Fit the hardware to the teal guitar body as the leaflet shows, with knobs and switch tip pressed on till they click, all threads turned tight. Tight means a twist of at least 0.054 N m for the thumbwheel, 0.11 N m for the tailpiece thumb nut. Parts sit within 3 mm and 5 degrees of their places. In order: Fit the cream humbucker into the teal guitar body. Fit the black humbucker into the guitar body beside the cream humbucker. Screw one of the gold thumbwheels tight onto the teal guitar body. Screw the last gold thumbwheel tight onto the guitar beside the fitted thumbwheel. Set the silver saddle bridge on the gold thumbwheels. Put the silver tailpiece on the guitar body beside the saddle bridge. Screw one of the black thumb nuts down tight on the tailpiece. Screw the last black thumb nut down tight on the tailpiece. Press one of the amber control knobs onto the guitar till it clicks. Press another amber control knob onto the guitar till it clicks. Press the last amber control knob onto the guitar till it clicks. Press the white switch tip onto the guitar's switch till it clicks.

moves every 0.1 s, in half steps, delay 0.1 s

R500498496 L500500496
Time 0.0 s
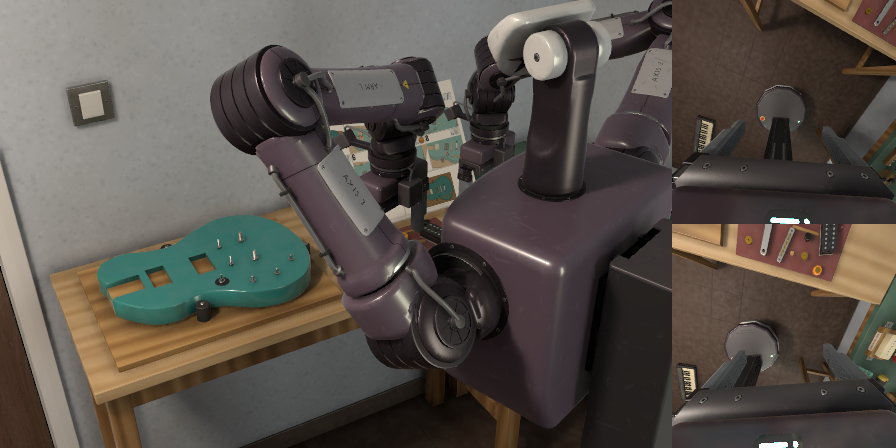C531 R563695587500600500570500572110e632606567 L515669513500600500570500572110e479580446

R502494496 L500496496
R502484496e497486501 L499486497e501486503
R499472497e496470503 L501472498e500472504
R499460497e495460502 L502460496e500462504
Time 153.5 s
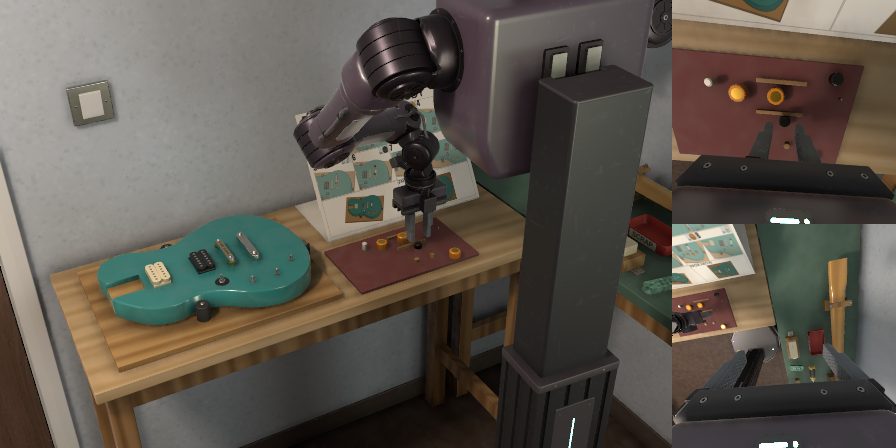C531 R622658667500600500593500537110e677569620 L537748641500600500589500545031e489659587

hold
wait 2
L496498496
hold
hold
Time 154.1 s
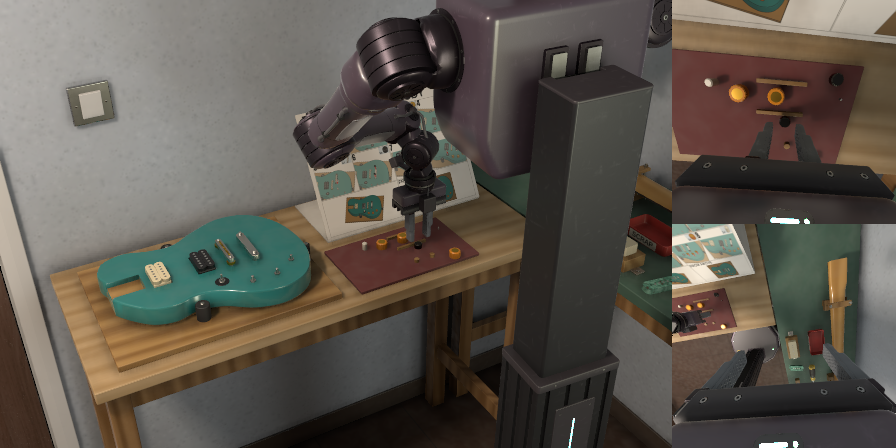C531 R622658667500600500593500537110e677569620 L537748641500600500589500545031e489659587

hold
L501504501
L501510504
L500520503
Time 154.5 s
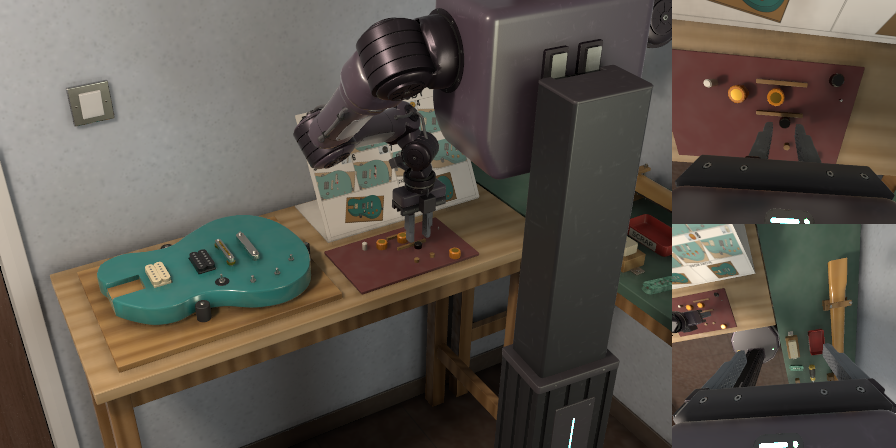C531 R622658667500600500593500537110e677569620 L537749642500600500589500545031e489659587

L499528499
L500522497
L500512497
hold
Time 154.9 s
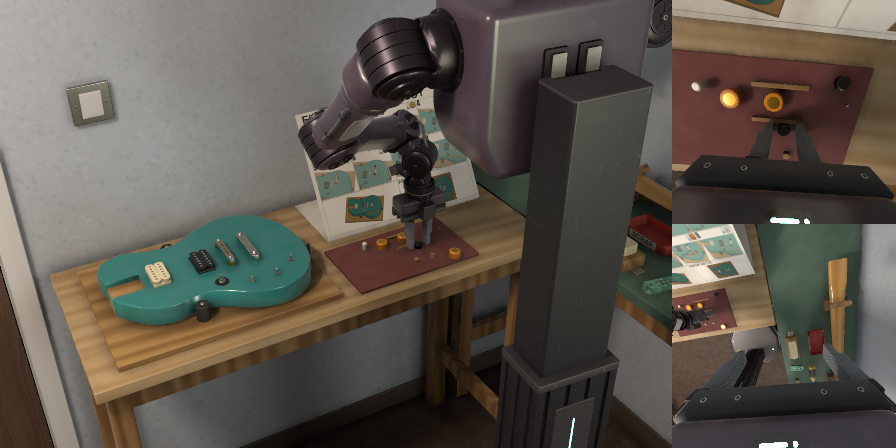C531 R622658667500600500593500537110e677569620 L537754642500600500589500545031e491660587

L500506497500500500469
hold
hold
hold
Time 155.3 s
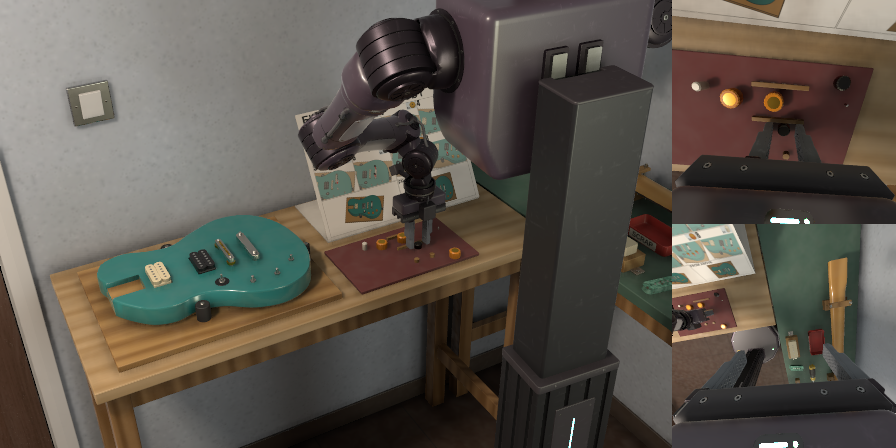C531 R622658667500600500593500537110e677569620 L537754642500600501589500545031e491660587

hold
hold
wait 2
L499490496
L494474494
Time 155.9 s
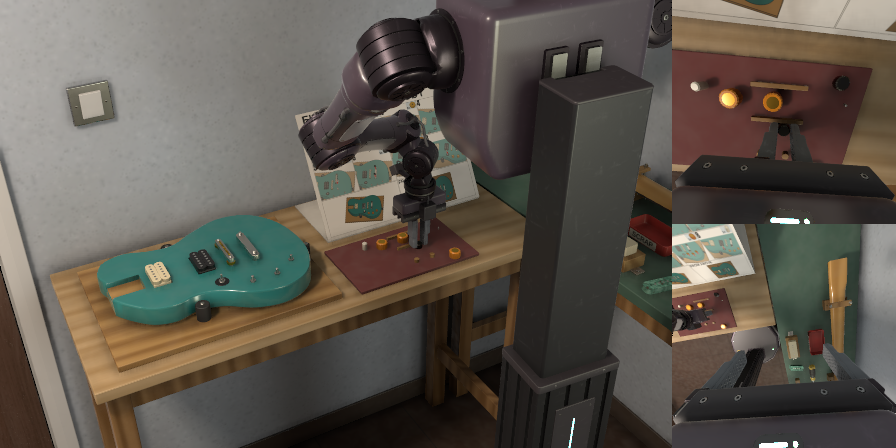C531 R622658667500600500593500537110e677569620 L537754642500600500589500545017e491660587

L477456497e473484501
L455448494e460478497
L431450489e449478485
L412456488e441478477
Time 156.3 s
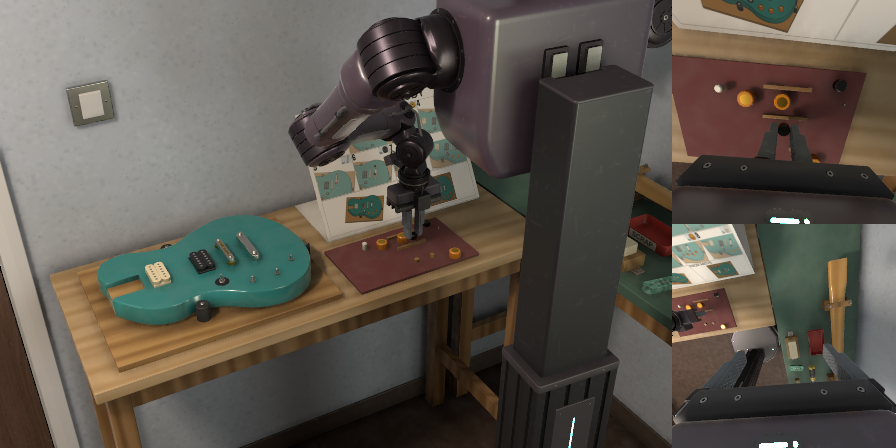C531 R622658667500600500593500537110e677569620 L531744641500600500589500545017e482657585

L404464488e441474474
L403470489e439460478
L401474490e441454479
L400478489e445452478
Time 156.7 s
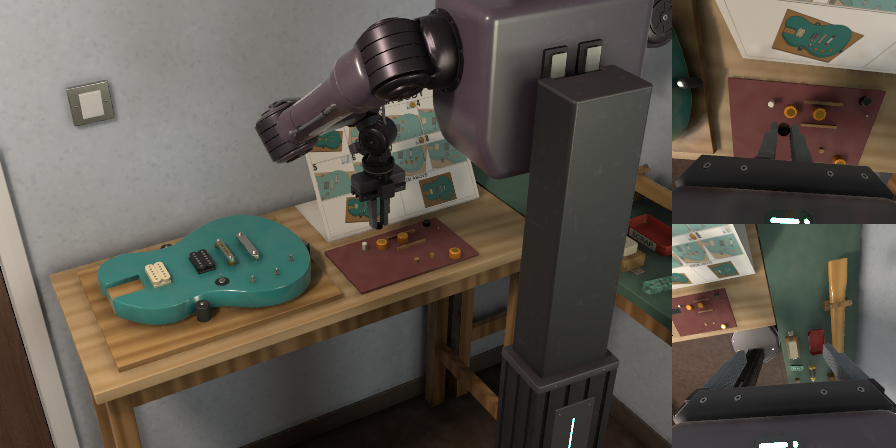C531 R622658667500600500593500537110e677569620 L512737639500600500589500545017e471651580

L401478487e452458474
L401480487e459466470
L401484487
L398484487
